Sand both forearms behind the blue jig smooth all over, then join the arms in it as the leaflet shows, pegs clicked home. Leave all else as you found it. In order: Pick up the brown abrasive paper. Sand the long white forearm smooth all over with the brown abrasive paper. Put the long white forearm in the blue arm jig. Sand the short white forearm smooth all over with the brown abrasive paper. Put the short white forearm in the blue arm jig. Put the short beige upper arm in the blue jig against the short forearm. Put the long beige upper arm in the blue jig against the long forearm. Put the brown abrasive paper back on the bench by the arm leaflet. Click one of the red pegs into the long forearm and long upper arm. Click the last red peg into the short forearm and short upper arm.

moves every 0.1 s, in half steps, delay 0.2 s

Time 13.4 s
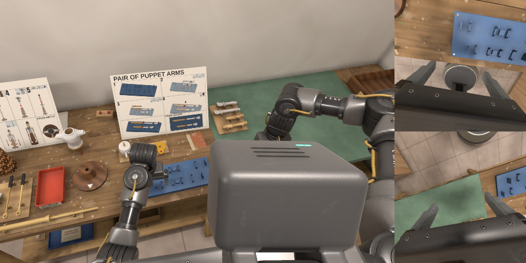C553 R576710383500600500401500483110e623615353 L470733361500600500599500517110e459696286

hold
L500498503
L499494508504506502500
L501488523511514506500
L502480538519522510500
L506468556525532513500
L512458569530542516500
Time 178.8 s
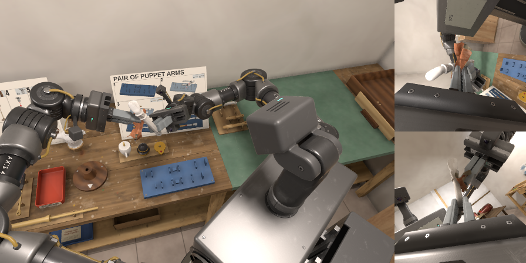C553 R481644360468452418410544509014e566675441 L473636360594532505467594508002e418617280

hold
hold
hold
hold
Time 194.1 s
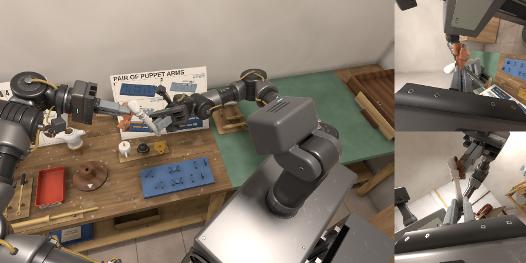C553 R480644360468452418411544509014e565675441 L466626360595531505469595508002e417617280

L497496500
L492488499
L507504499
hold
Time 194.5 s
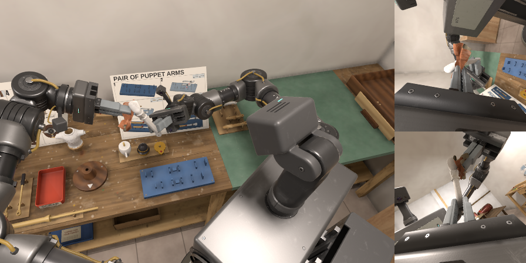C553 R480644360468452418410544509014e565675441 L466626360595531505469595508002e418617280

L499496498
hold
L507504502
hold
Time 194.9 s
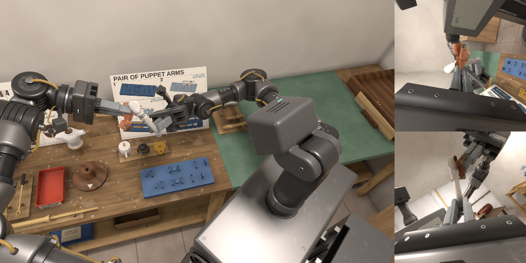C553 R480644360468452418410543509014e565675441 L467627360595531505469595508002e417617280

L499496498
hold
L507504499
L513512499
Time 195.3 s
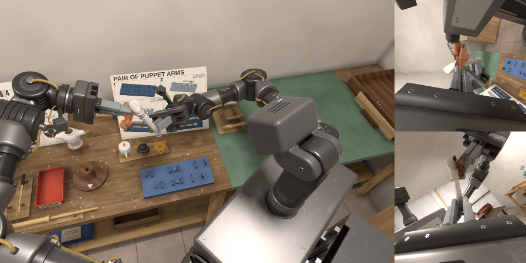C553 R480644360468452418410544509014e565675441 L467627360595531505469595508002e417617280

L499494498
L492488499
L507504502
L514512501
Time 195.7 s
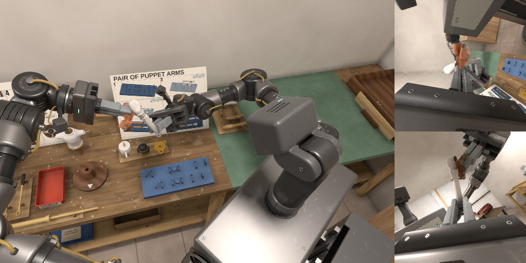C553 R480644360468452418410543509014e565675441 L467626360595531505469595508002e417617280

L499494498
L493488498
L507504499
L511512501
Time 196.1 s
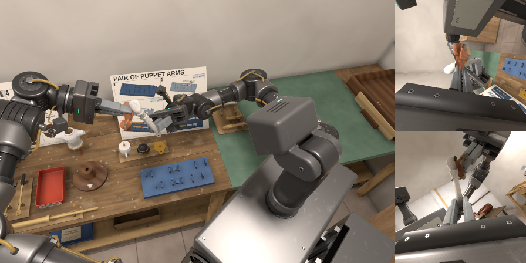C553 R480644360468452418410543509014e565675441 L467626360595531505469595508002e418617280

L497494500
L493488501
L508504501
L513512499
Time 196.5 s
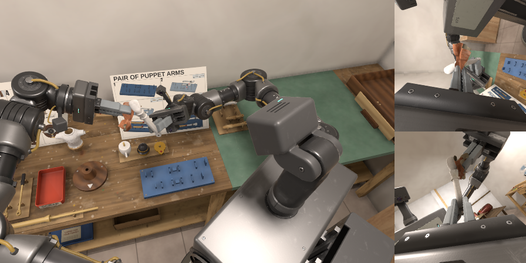C553 R480644360468452418410543509014e565675441 L467626360595531505469595508002e418617280

L499496498
hold
L508506501
L514512501
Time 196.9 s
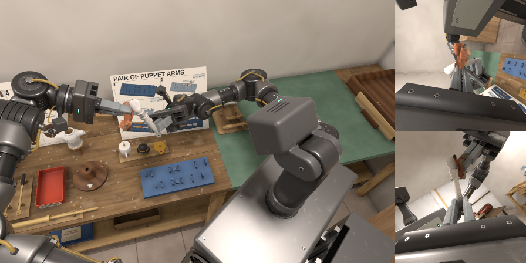C553 R480644360468452418410543509014e565675441 L467626360595531505469595508002e417617280

L499496498
hold
L507504499
hold
